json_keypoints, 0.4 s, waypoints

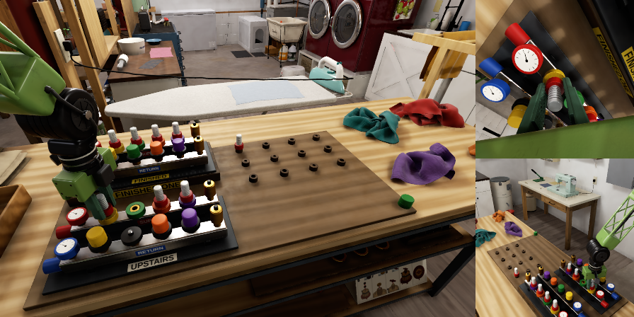R 651 190 940, 1 -1 -100, 95 32 0, 29. Base. Camera 459 -259 1367, 71 40 -59, 49 -87 0
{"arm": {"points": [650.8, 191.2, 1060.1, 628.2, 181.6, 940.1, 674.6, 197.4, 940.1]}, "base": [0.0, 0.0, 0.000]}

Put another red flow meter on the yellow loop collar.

{"arm": {"points": [652.3, 190.5, 1059.4, 633.1, 195.3, 939.4, 670.3, 182.3, 939.4]}, "base": [0.4, -0.3, 0.000]}
